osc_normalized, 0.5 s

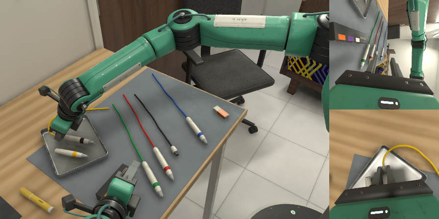R 837 -435 26, 40 -23 -89, -50 -86 0, 14. L 654 -145 130, -50 -82 -29, -37 -11 92, 38. Camera 703 289 737, -21 -70 -68, -96 30 0

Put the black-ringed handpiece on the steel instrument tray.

[0.004, -0.005, -0.025, 0.000, 0.000, 0.000, 1.00, 0.000, 0.000, 0.000, 0.000, 0.000, 0.000, 0.31]
